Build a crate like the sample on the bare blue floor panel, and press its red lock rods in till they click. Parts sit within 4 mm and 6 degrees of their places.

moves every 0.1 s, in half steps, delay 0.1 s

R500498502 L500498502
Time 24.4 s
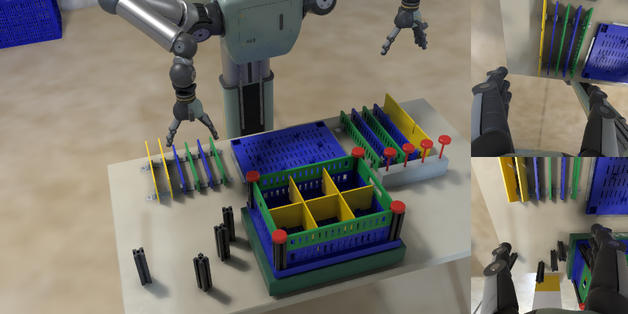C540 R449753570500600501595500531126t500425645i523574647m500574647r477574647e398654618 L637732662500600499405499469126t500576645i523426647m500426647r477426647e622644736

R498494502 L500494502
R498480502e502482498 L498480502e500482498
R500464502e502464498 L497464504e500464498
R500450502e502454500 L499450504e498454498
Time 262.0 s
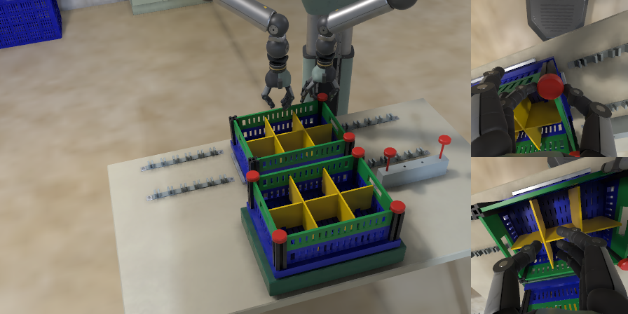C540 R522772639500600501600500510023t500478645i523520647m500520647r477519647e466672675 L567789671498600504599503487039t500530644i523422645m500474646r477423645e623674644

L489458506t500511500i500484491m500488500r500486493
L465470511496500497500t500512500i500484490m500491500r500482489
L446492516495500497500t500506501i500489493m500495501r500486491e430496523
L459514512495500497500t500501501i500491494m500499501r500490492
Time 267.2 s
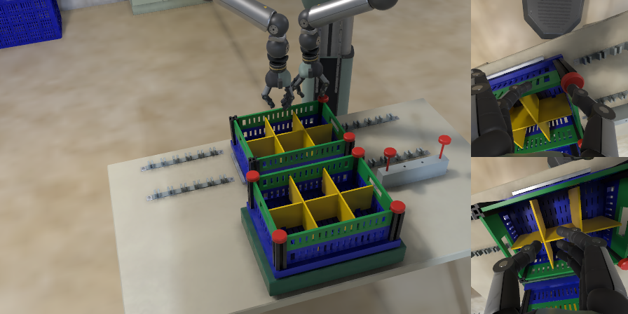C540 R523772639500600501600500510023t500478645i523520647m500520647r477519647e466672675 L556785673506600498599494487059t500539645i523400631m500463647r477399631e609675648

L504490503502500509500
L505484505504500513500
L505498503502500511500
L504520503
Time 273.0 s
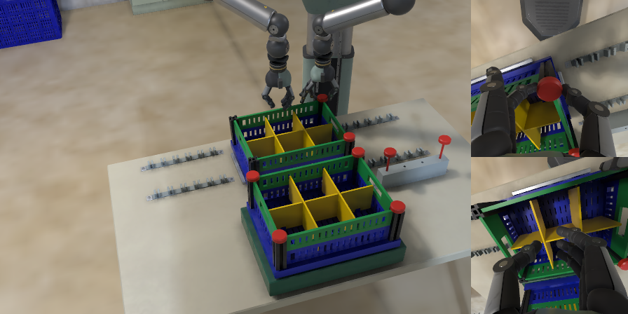C540 R523772639500600500600500510023t500478645i523520647m500520647r477519647e466671675 L567789672503600501599497486033t500527644i523416643m500476646r477421645e621678644

L496506499
L496506497
L500498500
hold
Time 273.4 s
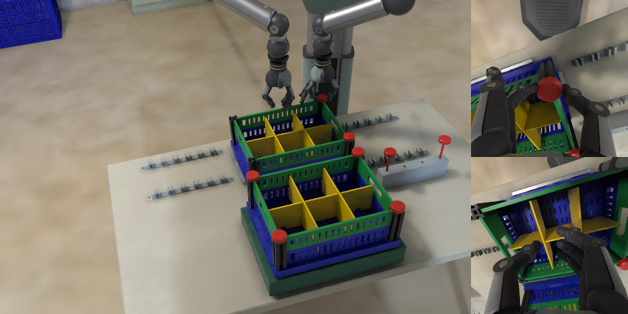C540 R523772639500600500600500510023t500478645i523520647m500520647r477519647e466671675 L567790672503600501599497486033t500527644i523416643m500476645r477421645e621679644

hold
hold
hold
hold
L498484500
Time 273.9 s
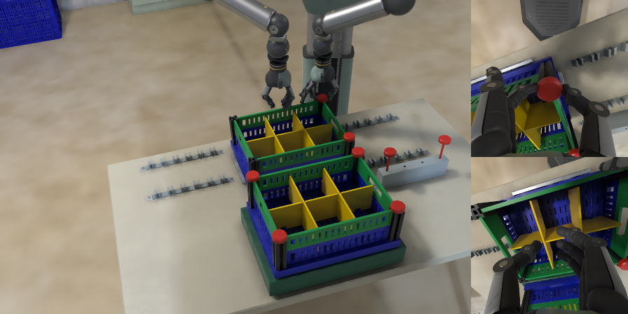C540 R523772639500600500600500510023t500478645i523520647m500520647r477519647e466671675 L567789672503600501599497486033t500527644i523416643m500476646r477421645e621679644

L498470500
L498462500
L498460500
L498460500498500502500
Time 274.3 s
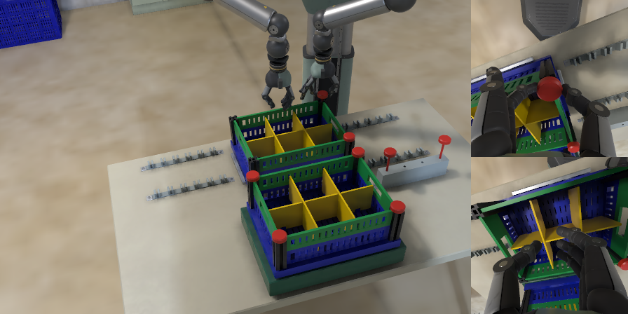C540 R523772639500600500600500510023t500478645i523520647m500520647r477519647e466671675 L567784672503600501599497486033t500527644i523416643m500476646r477421645e622676644

L498464500
L498478500
L498490502
hold
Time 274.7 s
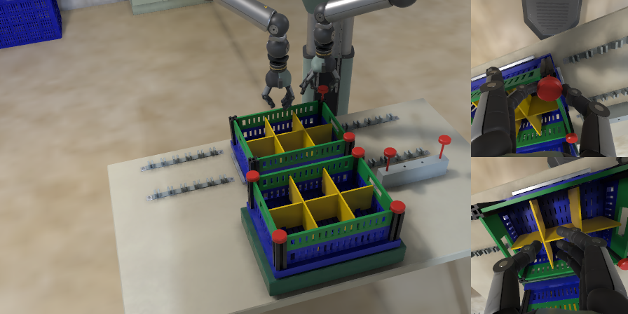C540 R523772639500600500600500510023t500478645i523520647m500520647r477519647e466671675 L567779672502600500599498486033t500527644i523416643m500476646r477421645e623672644

hold
L502506500500498502500
L504518501499498504500
L504528501
L504534501
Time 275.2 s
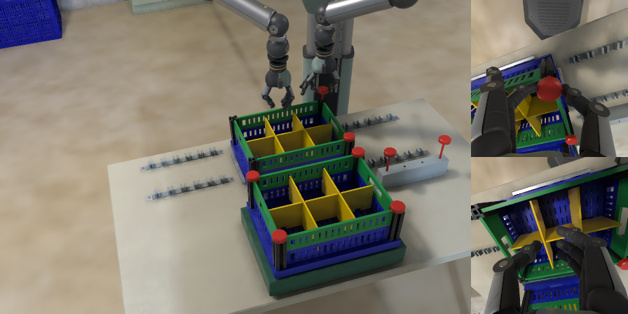C540 R523772639500600500600500510023t500478645i523520647m500520647r477519647e466671675 L567781672501600500599499487033t500526644i523416643m500476646r477421645e624673643

L504532501
L504524503
L503512505e489504504
L502504509
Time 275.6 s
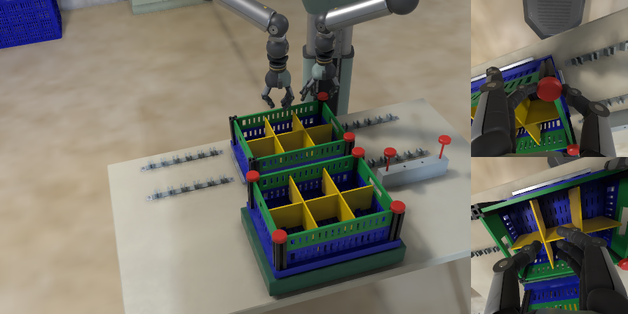C540 R522772639500600501600500510023t500478645i523520647m500520647r477519647e466671675 L567787672501600500599499487033t500526644i523416643m500475646r477421645e624678643

L500500508
L500500510
L499498506
L497498504
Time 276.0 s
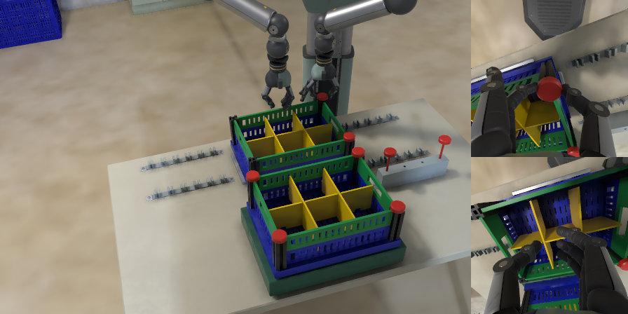C540 R523772639500600500600500510023t500478645i523520647m500520647r477519647e466671675 L567788673501600500599499487033t500526644i523416643m500475646r477421645e622678644

L496498501500500498500
L494498501
L494498499
L492498498500500500500
